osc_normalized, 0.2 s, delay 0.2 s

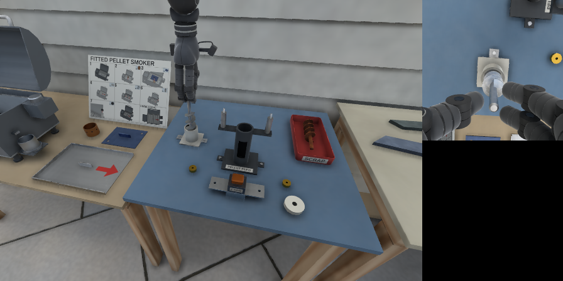R 659 317 197, -1 0 -100, -99 -17 1, 19, tips 0 -22 176, 15 20 178, -15 19 178. Base. Camera 134 31 507, 70 28 -65, 37 -93 0

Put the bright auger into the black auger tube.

[-0.002, 0.001, -0.010, 0.000, 0.000, 0.000, 0.92, 0.000, 0.016, 0.000, 0.000, -0.014, 0.000, 0.000, -0.024, 0.000, 0.000, 0.000, 0.000]
